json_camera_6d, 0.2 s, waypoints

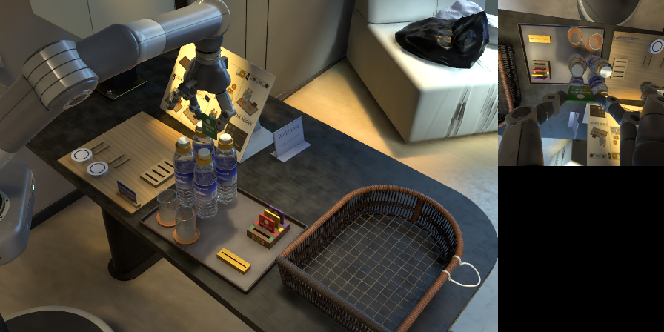R -103 -125 1423, -4 74 67, -78 -44 45, 47, tips 0 -37 176, 30 109 169, 0 33 178, -30 108 169. Base. Camera 1934, 2 -75 -66
{"arm": {"position": [-0.103, -0.125, 1.423], "rotation": [-0.628, 0.506, -0.591, -0.777, -0.445, 0.445], "gripper": 0.047, "thumb": [0.000, -0.037, 0.176], "index": [0.030, 0.109, 0.169], "middle": [0.000, 0.033, 0.178], "ring": [-0.030, 0.108, 0.169]}, "base": [0.000, 0.000, 0.000]}

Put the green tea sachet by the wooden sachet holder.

{"arm": {"position": [-0.056, -0.099, 1.391], "rotation": [-0.630, 0.506, -0.590, -0.776, -0.440, 0.451], "gripper": 0.033, "thumb": [0.000, -0.034, 0.175], "index": [0.030, 0.109, 0.169], "middle": [0.000, 0.028, 0.177], "ring": [-0.030, 0.109, 0.169]}, "base": [0.000, 0.000, 0.000]}
